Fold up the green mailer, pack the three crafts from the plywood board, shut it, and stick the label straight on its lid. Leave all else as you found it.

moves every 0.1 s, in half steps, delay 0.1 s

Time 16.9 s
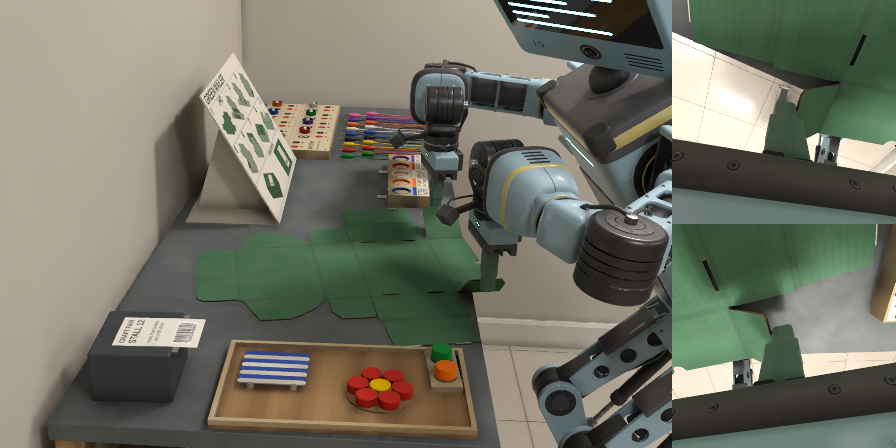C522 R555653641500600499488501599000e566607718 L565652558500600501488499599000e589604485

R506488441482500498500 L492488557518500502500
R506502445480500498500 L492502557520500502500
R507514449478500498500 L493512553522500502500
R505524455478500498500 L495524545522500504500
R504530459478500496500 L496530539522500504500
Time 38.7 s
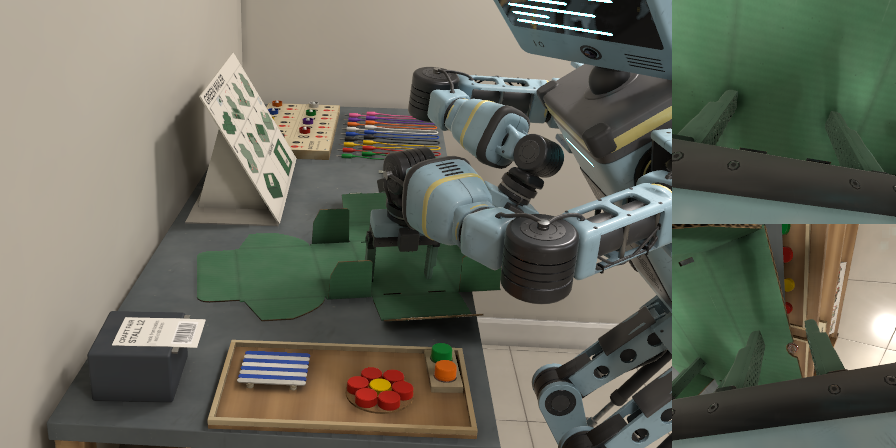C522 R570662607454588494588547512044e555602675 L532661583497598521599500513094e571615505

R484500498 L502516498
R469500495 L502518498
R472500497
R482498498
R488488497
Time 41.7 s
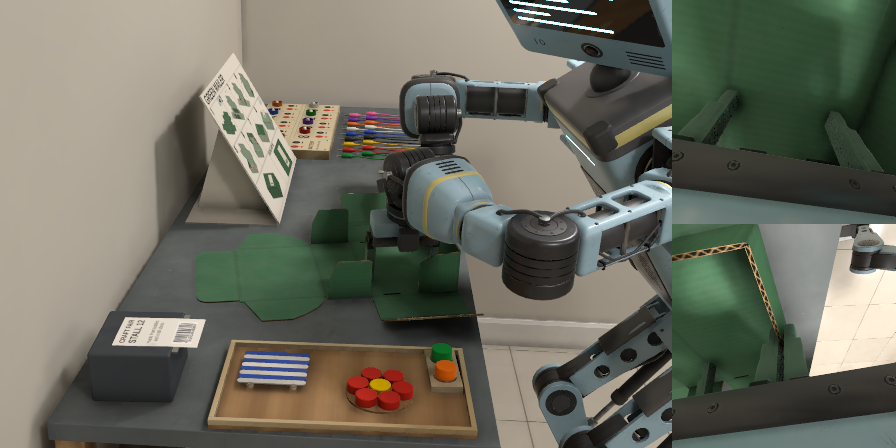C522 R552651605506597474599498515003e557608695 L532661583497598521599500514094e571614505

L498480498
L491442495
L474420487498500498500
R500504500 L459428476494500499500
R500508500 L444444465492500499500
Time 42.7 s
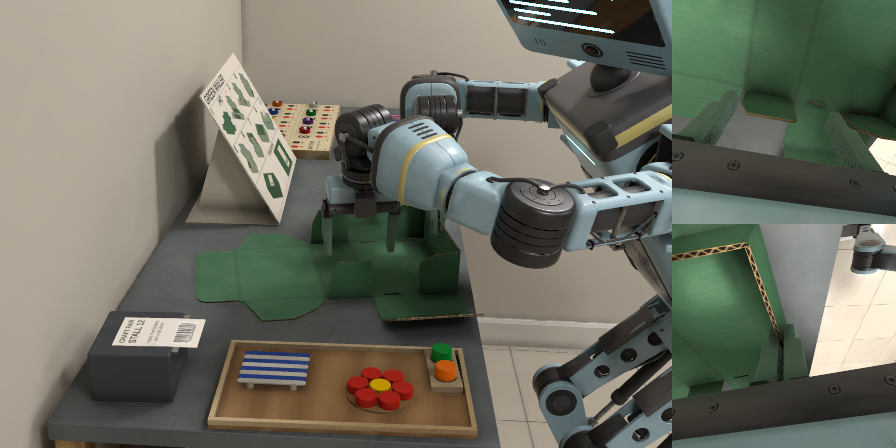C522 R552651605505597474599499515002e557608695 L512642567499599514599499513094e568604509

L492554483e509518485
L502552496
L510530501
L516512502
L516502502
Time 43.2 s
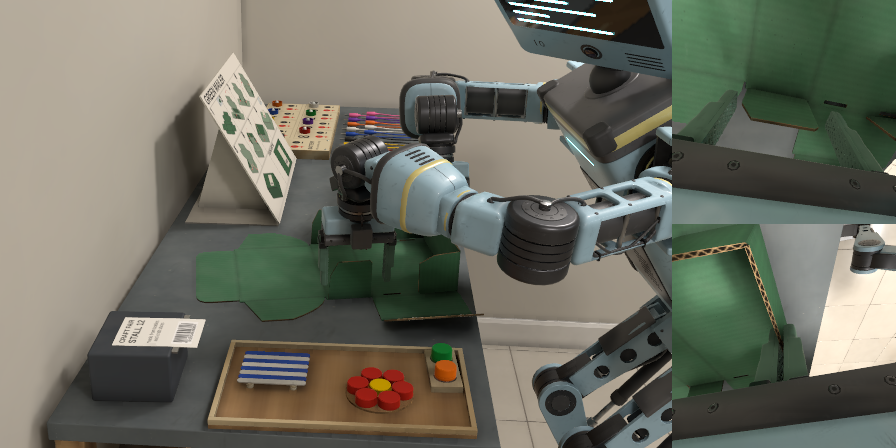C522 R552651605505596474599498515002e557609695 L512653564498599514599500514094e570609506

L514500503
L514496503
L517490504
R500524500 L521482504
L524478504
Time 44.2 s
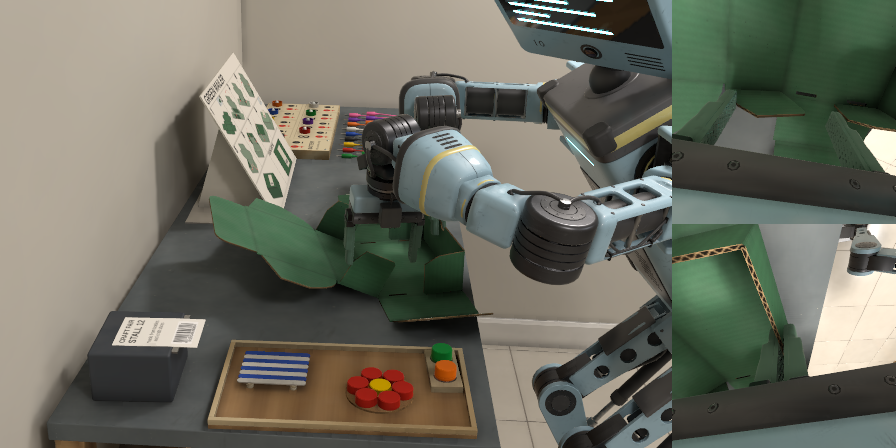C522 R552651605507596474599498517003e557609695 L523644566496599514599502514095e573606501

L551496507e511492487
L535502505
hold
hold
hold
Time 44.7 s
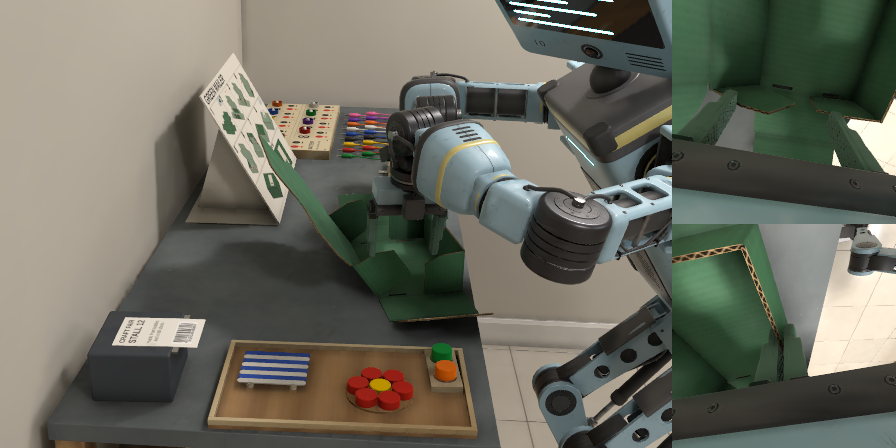C522 R552651605507596474599498517002e557609695 L531642567496599514599502514095e576604497

L502508500499496494466
L506504497499492494500
L518506500
L530512503501500494500
L535516505501500494500
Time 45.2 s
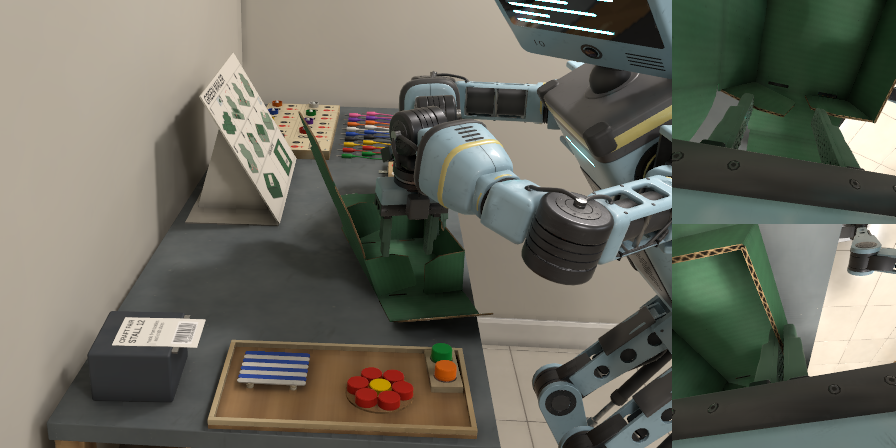C522 R552651605507596474599498517002e557609695 L533642567497599514598501517061e576604497

L535520505
L524520504
L514520503
L506516499
hold
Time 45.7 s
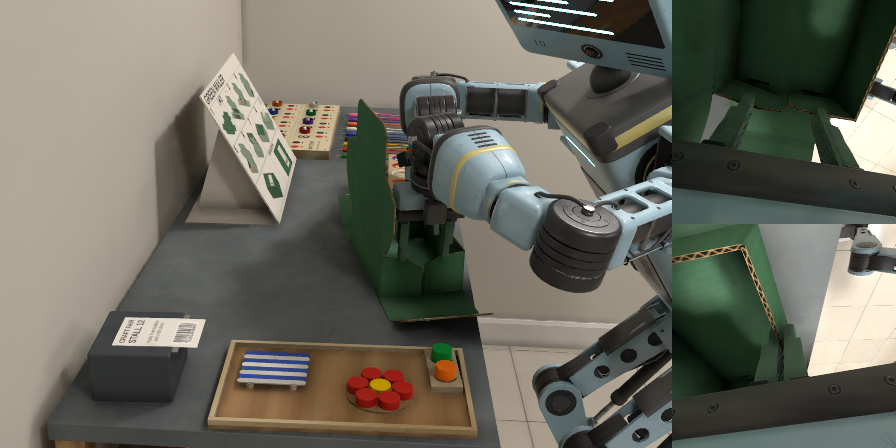C522 R552651605507596474599498517002e557609695 L540644568497599514598501518061e578605494

hold
R498512500502502500540 L504516500500500496500
R500502500500500500540 L504518500498500500500
R500498498500500500540
R500488500
R496462500500502500500
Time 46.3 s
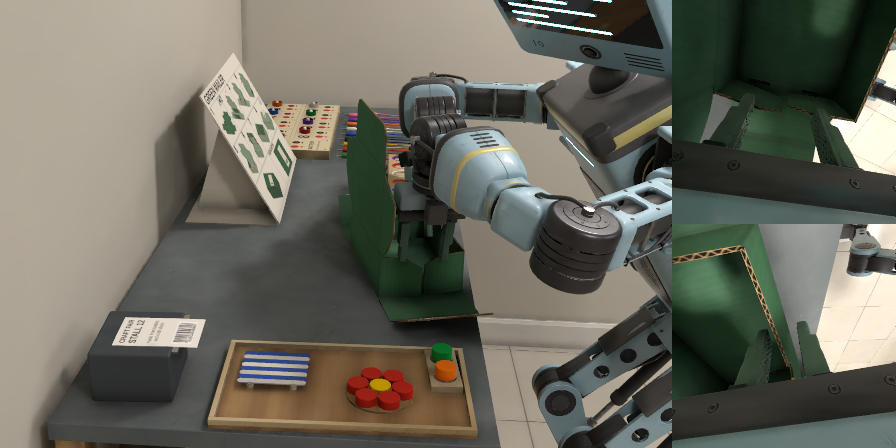C522 R552651605507596474598497518035e557609695 L540644568495599514598503518060e579605494

R492432505502500502500
R485424530511484505500
R478434559517464508500
R470458577521452510500
R466480582523446512500
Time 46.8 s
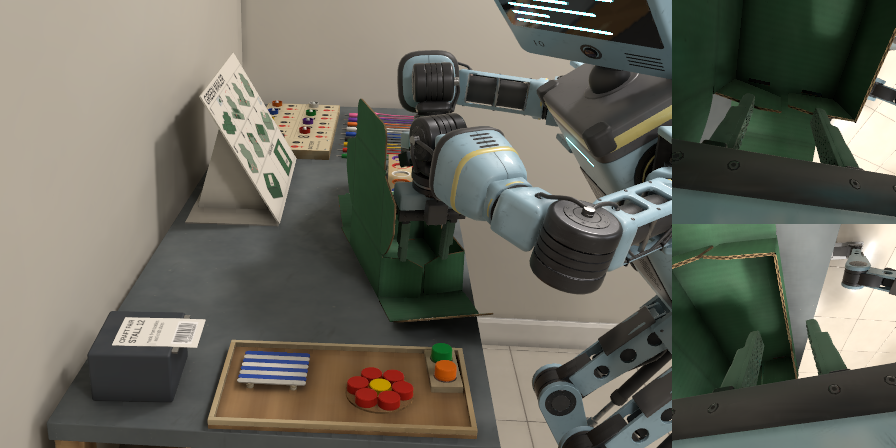C522 R549635612506598482595500530046e557600696 L540644568495599514598502518060e579605494

R465496586523444510500e514470537
R465502586521444506500e520460542
R465508588520442502500e523464544
R465514588518440498500e520480540
R463518588518440494500e522480540
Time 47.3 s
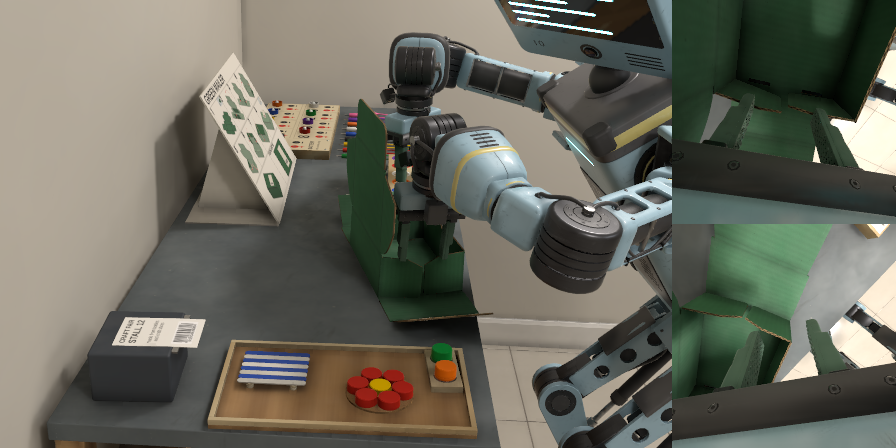C522 R540634636502600503567496574046e562591706 L540644568495599514598502518060e579606494

R463520588516440494500e520488536
R463520588516440494500e520494536
R461520588518440494500e519490530
R461522586518440494500e519498532
R464528582515444492500e517510532
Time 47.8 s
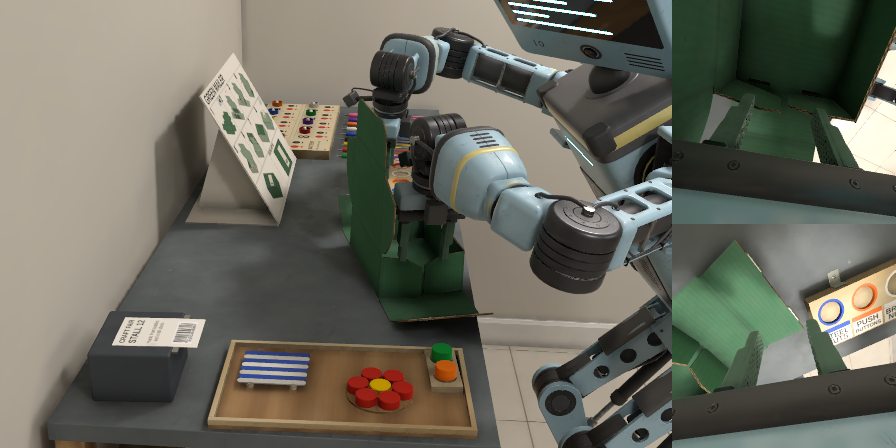C522 R530639660500598519517481597046e568588717 L540644568495599514598502518060e579606494

R474544559512458495500
R483558532506474497500
R491562511504488500500
R496558498
R500536496
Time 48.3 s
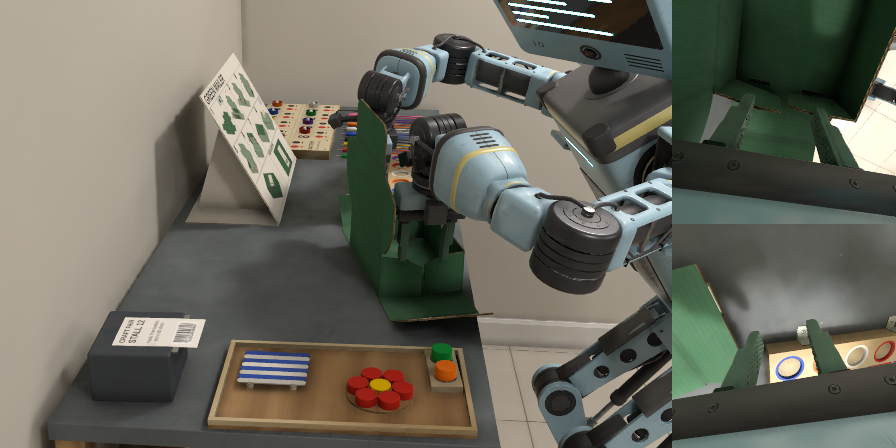C522 R523651674495596527483472595046e570594723 L540644568495599514598502518060e579606494

hold
R500500498
hold
R500500498
R501500490
R504496479498498500500
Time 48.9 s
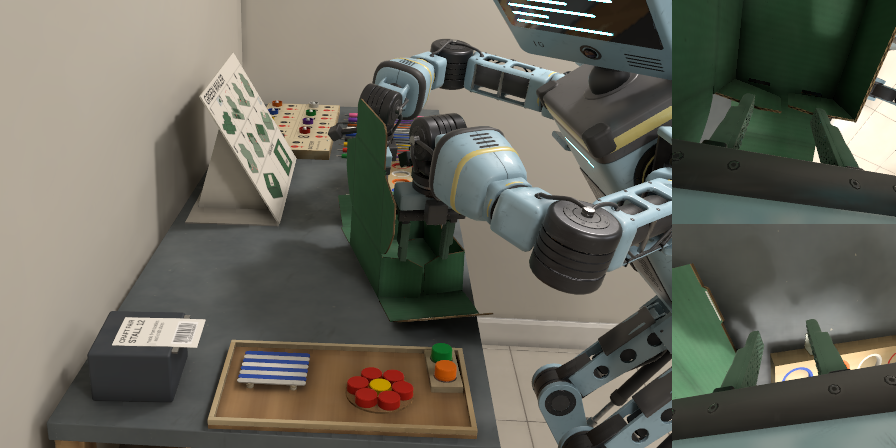C522 R523656674495596527483472595046e569596722 L540644568495599514598502518060e579606494

R505482471490498497500
R505466465479500496500
R507464453467500493500
R508472445453500493500
R511490433433500497500e524528540
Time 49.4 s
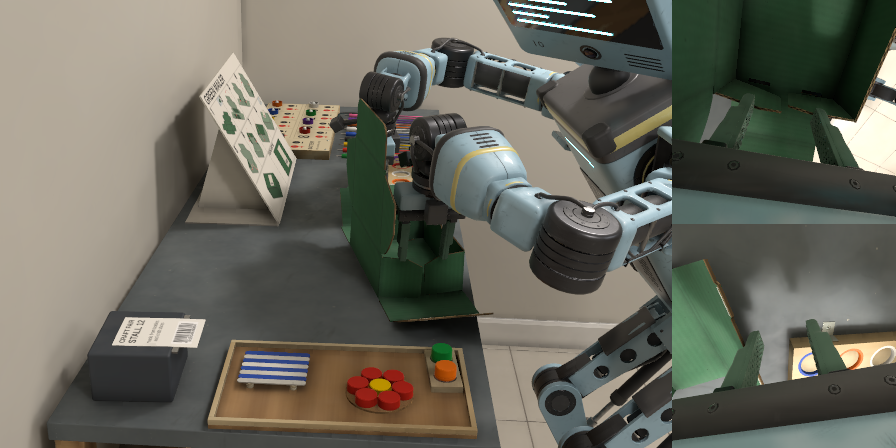C522 R525650665498599513482487597046e569595722 L540644568495599514598502518060e579606494

R511508429426502502500e533546551
R504546459450504507500e531552543
R497574494483504512500e523542530
R496546502497502510500
R499498494497502508500
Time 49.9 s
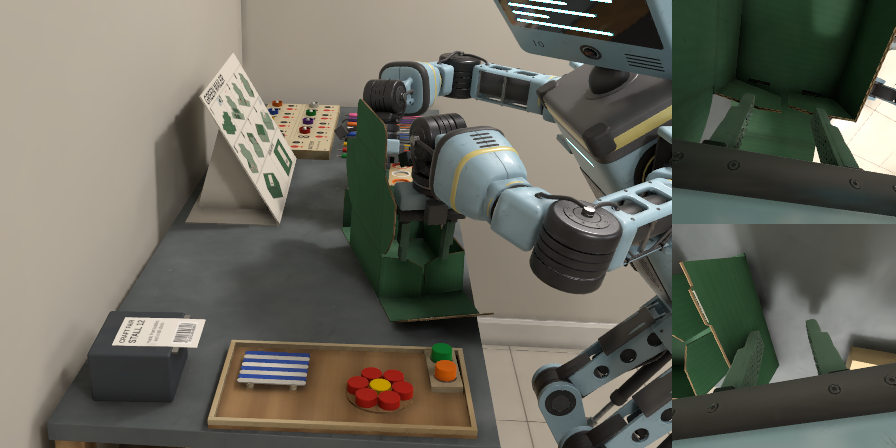C522 R526656653494594468483531594046e576606733 L540644568495599514598502518060e579606494

R502460476485506510500
R504444459473508511500
R506448439463508512500
R507464429461506508500
R508490437472504503500
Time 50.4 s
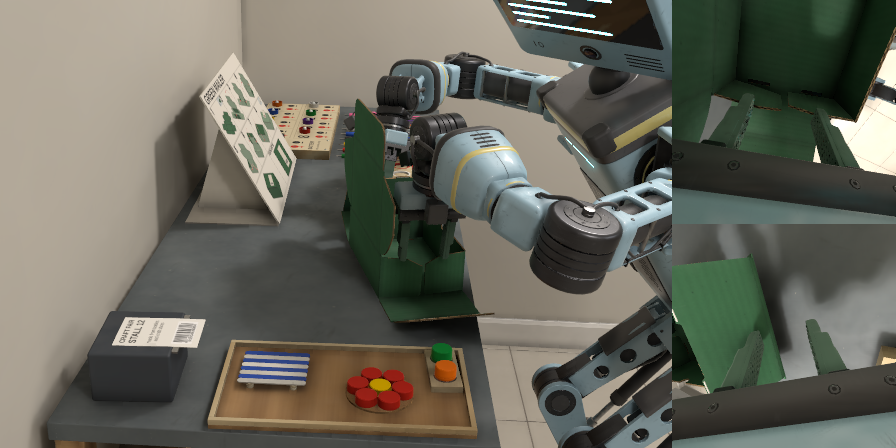C522 R527648645483585451484547587046e580606736 L540644568495599514598502518060e579606494

R507508447486502501500e486508485
R506498445496504504500e478492478
R506480439507506511500
R505482435528508517500
R504490437544508520500
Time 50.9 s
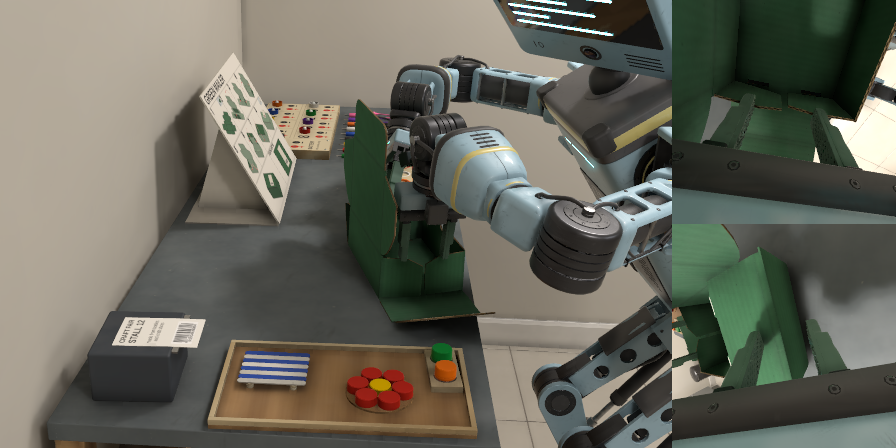C522 R530644629476578442485556581046e575606731 L540644568496599514598502518060e579606494

R499504454548506519500
R496518476546502515500
R493530491537500508500
R492538497531500505500
R490546501529500505500e483490451
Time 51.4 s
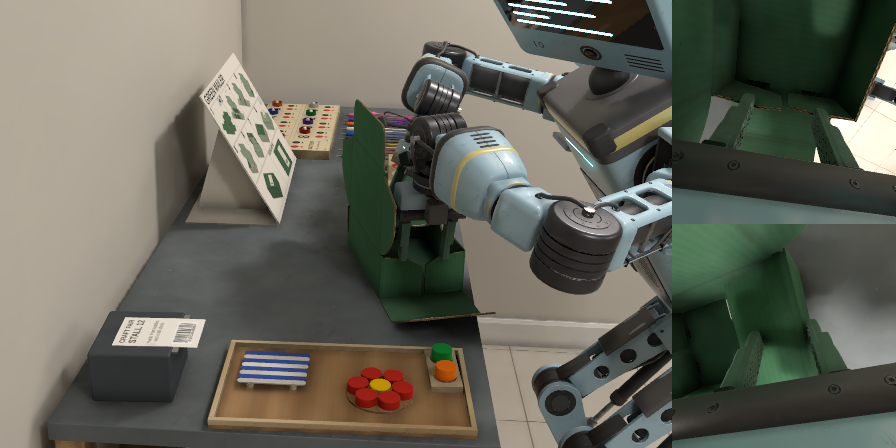C522 R531645619462590477482518597046e562595709 L540644568495599514598502518061e579606494

R489542507526500503500
R489534513516500502500
R492530519
R495518515
hold
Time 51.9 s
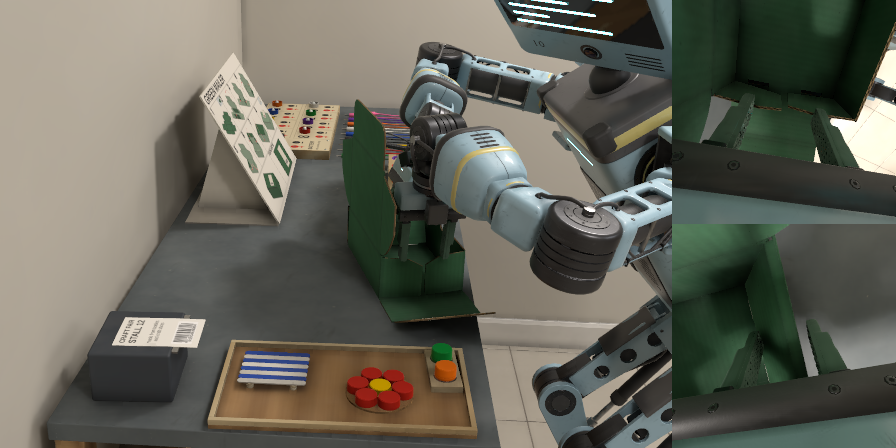C522 R528655621460591493482500598046e559594702 L540644568495599514598502518061e579606494

hold
hold
R492504501502498500460
R486508501502496500460
R488508503500496500460
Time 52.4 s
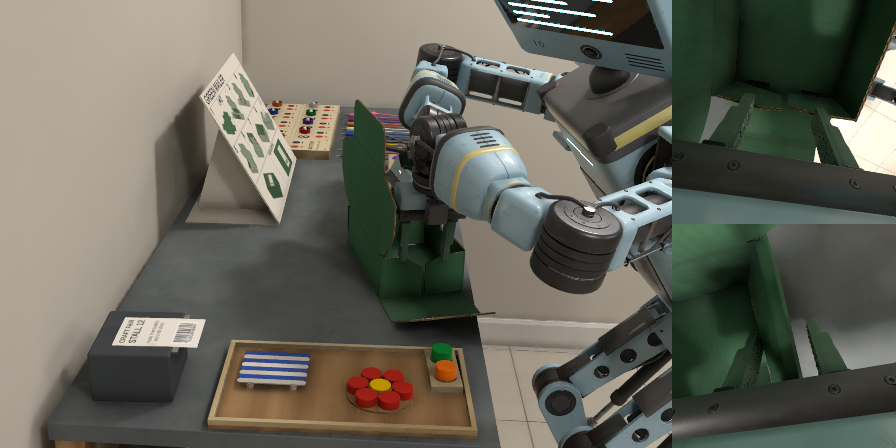C522 R528656622460591492480499598040e560595702 L540644568495599514598502518061e579606494

R491506507500500500466
hold
hold
hold
hold
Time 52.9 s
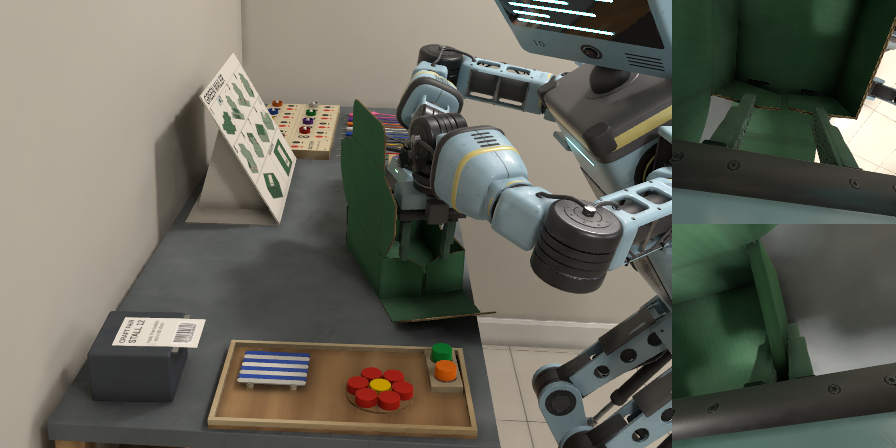C522 R527656623460591490479501598009e560596704 L540644568495599514598502518060e579606494

hold
hold
R498518496502500500507
R498526496
R498532496502502500507
R498530496
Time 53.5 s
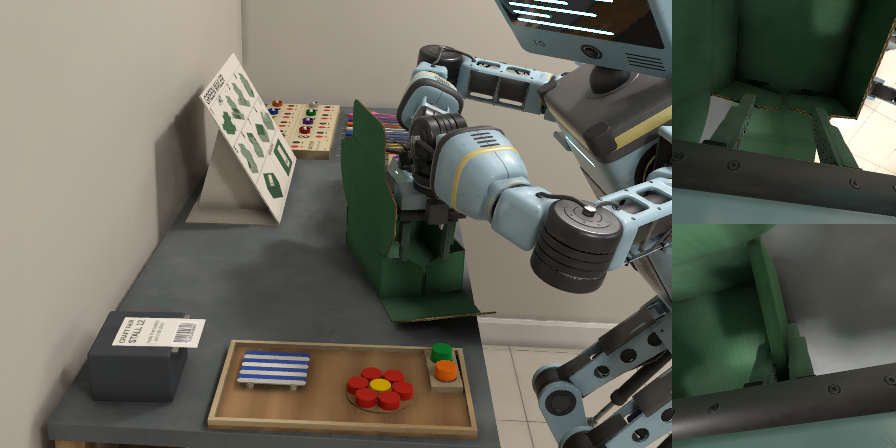C522 R527657623460591491478500598010e560596704 L540644568495599514598502518060e579606494

R498530496500502500507
R500528498
R500530498
R498532498
hold
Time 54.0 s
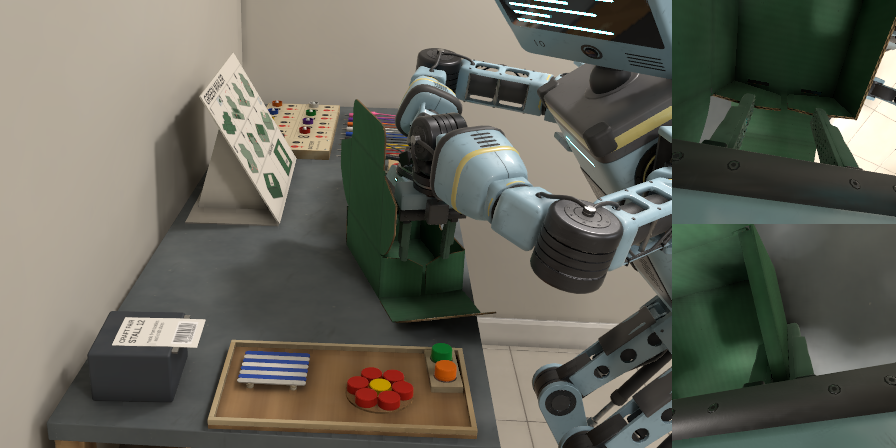C522 R527660623461591491479500598010e559598703 L540644568495599514598502518060e579606494

hold
R498530496
hold
R498526496 L507502493498494496486
R498516498 L518472480495482494500
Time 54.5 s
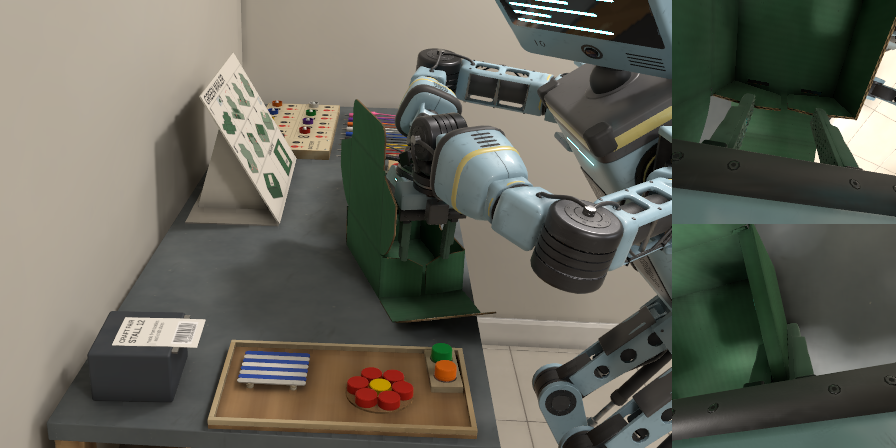C522 R527660623461592491479500598009e559598703 L540644568495599514598502518060e579606494

R498512498 L526452463493466495500e520466482
R498510498 L531462447491452495500e531466473
L532484436489442493500
L527494431487438493500
L521496433487440495500
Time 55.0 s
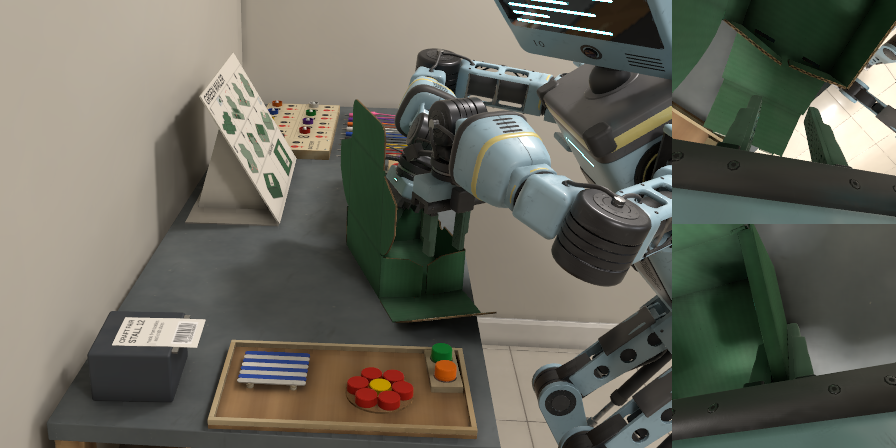C522 R527660623461592491479500598009e559598703 L547636557497600506586500551046e585600488

L517502434486440497500
L511506435484440500500
L507510435484440502500
L503514435484440504500
L502514438482442504500e523500486
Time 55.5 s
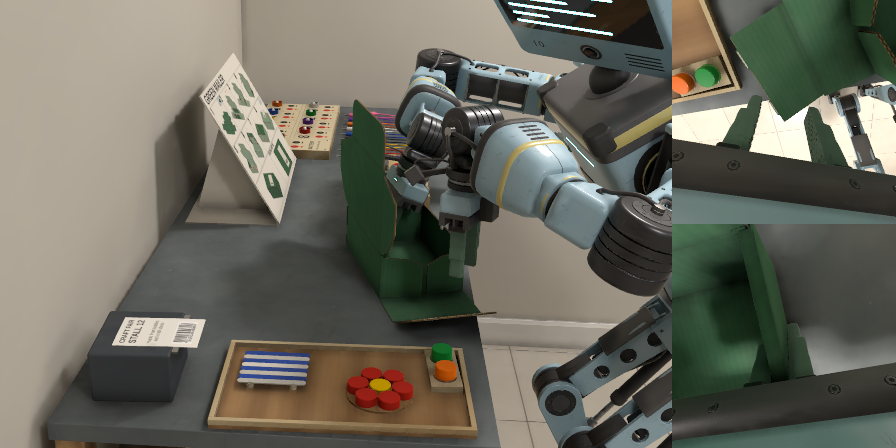C522 R527660623461592491479500598009e559598703 L552637538499600492544508590046e595600481

L502516438482442504500e523500486
L500520438482442506500e519504486
L500532444484448504500e519510488
L500548460488460503500
L500560478492474503500
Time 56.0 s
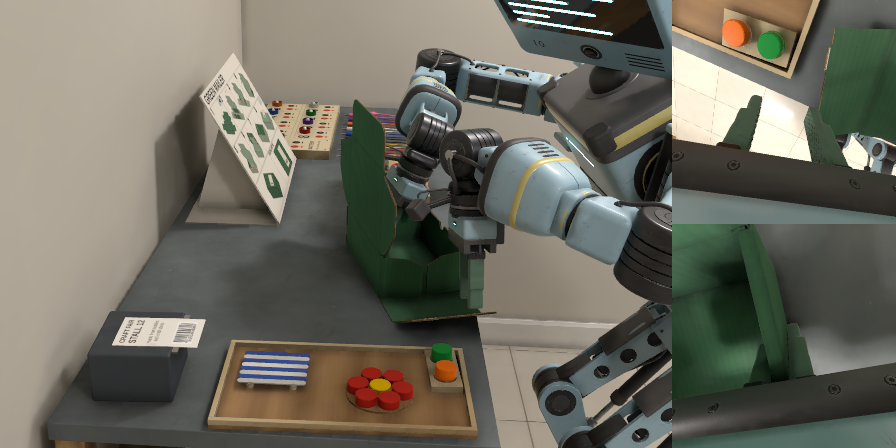C522 R527660623461592491479500598009e559598703 L553642522504597477491523597046e601601477

L499564492
L496552504498498500500
L496526519
L493498529504500500500
L492474535514500503500
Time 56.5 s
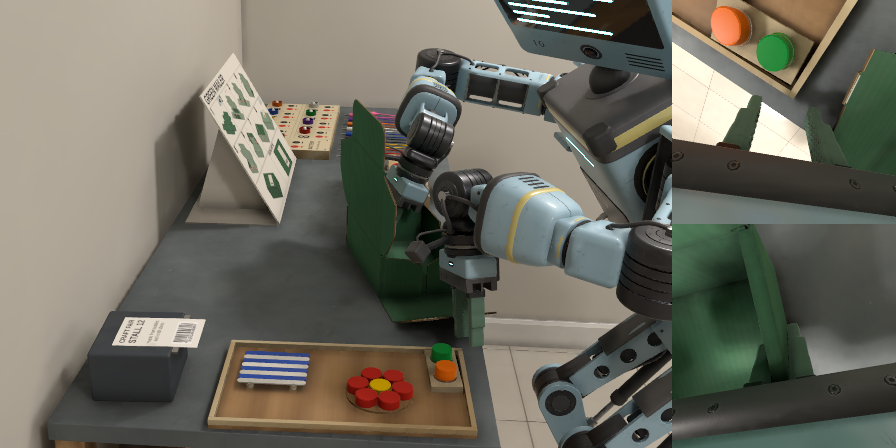C522 R527660623461592491479500598009e560598703 L552656520506596473479527594046e600606477

L490462539527500505500
L489466547539500508500
L486478560552500515500
L481494572567500525500e557508472
L484522560561498528500
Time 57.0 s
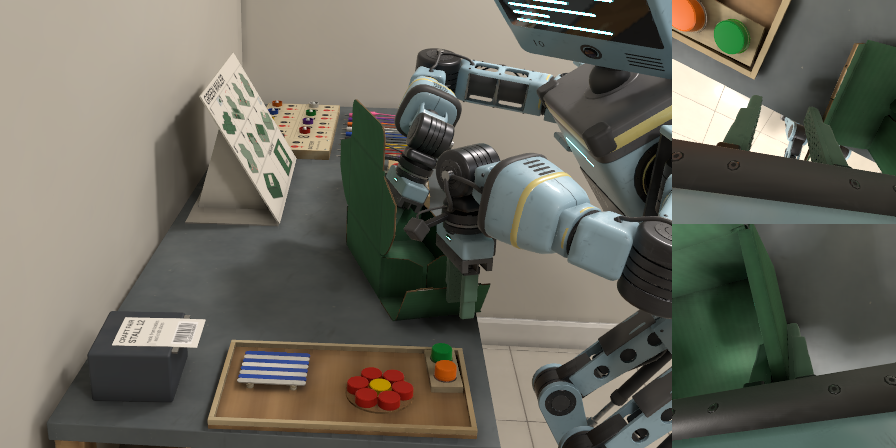C522 R527660623461592491479500598009e559598703 L550648533499600502478497598046e603605476

L492562523530496521500
L498568498506496516500
L498526498497498510500
L495480513503496512500
L489450529514494517500
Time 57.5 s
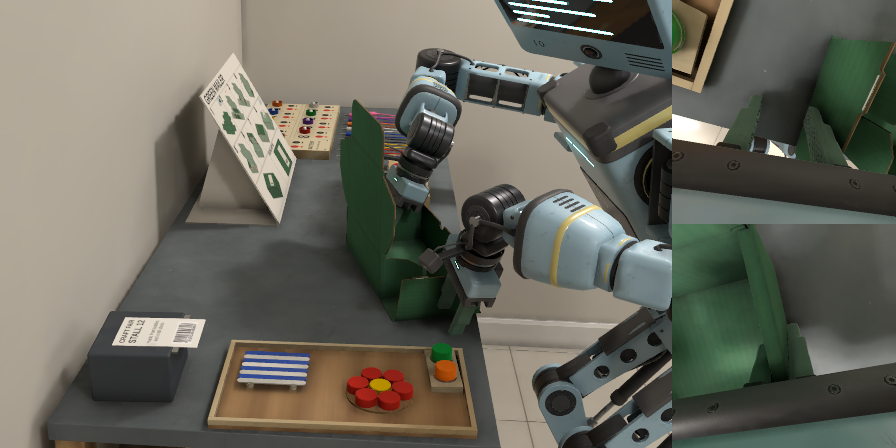C522 R527660623461592491479500598009e560598703 L548657539480594528480468593046e614609471

L485446548526494521500
R498510496 L480454564533492525500
L483474566530492519500
L486500556521498510500
L487508550509498505500
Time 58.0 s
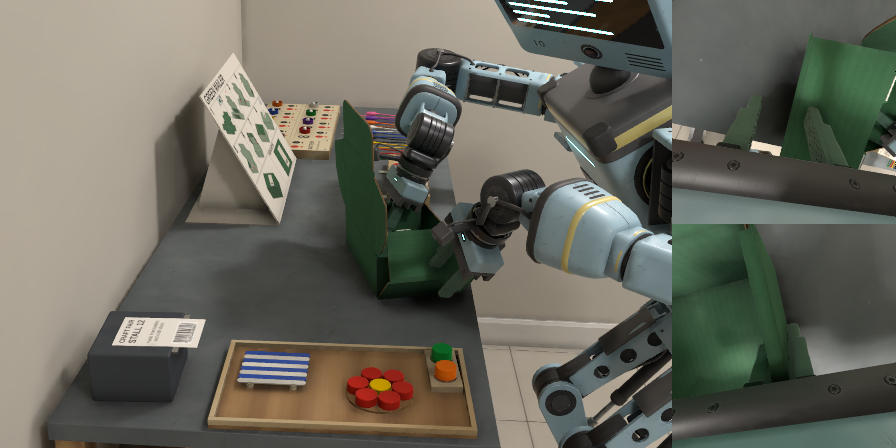C522 R527660623461592492480500598009e559598703 L544645552461580545482445582046e617609470

L485490554497494506500e444496520
L482480560481494506500e410482539
L480486562460494502500
L481500552450494499500
L485512532449496497500
